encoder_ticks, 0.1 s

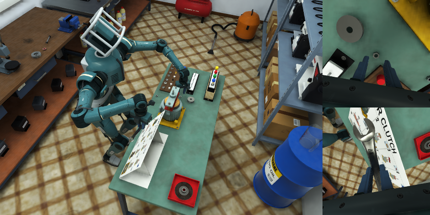R joints 127 64 -109 100 -72 101 -43, 430 -346 1101, 0 0 -100, 98 -20 0, 17. L joints 78 43 -96 78 -96 75 -23, 527 270 817, -1 1 -100, -86 -51 1, 35. Torso joints 384. Base. Camera 737 -1047 2150, -18 63 -76, 95 32 4
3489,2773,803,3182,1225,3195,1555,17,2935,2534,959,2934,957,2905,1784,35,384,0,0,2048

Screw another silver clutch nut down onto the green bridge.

3489,2772,804,3181,1225,3195,1555,0,2914,2525,955,2915,949,2883,1776,35,384,0,0,2048
